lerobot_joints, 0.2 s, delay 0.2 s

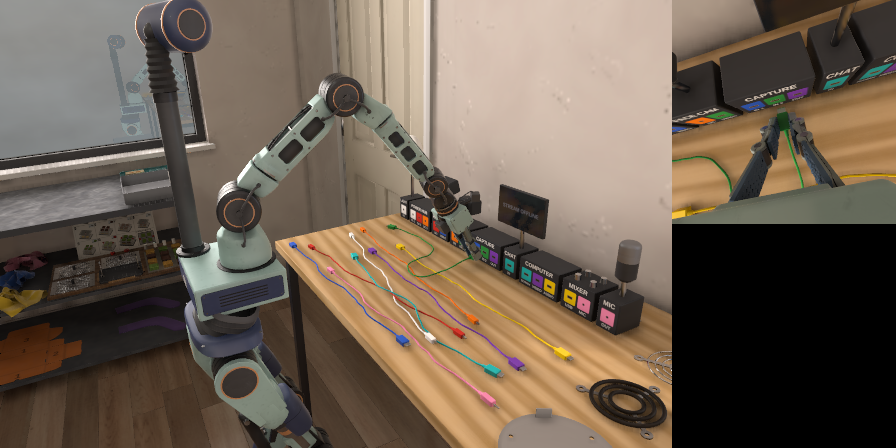R joints 14 43 5 99 12 9 -22, 679 -89 52, 51 0 -86, -2 -100 -1, 18. Torso joints 388. Base. Camera -215 -1141 685, 37 85 -36, 90 -42 -6
{"j1.pos": 14.0, "j2.pos": 42.6, "j3.pos": 5.4, "j4.pos": 98.8, "j5.pos": 12.3, "j6.pos": 8.7, "j7.pos": -21.5, "grip.pos": 13, "t1.pos": 387.9, "forward.pos": 0.0, "left.pos": 0.0, "turn_left.pos": 0.0}

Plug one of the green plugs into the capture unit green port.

{"j1.pos": 11.1, "j2.pos": 43.4, "j3.pos": 3.0, "j4.pos": 96.9, "j5.pos": 12.0, "j6.pos": 9.6, "j7.pos": -20.4, "grip.pos": 0, "t1.pos": 387.9, "forward.pos": 0.0, "left.pos": -0.2, "turn_left.pos": 0.0}
